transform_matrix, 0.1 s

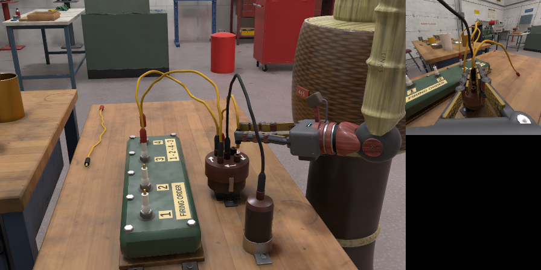R 448 165 168, 61 -77 -17, -78 -62 1, 12. Base. Camera 803 908 512, -30 -87 -39, -95 32 0
matrix: 0.112 -0.781 0.614 0.448 -0.130 -0.625 -0.770 0.165 0.985 0.006 -0.172 0.168; gripper: 0.012
base: 0.000 0.000 0.000

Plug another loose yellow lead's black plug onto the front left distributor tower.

matrix: 0.113 -0.781 0.614 0.450 -0.131 -0.624 -0.770 0.164 0.985 0.006 -0.172 0.169; gripper: 0.000
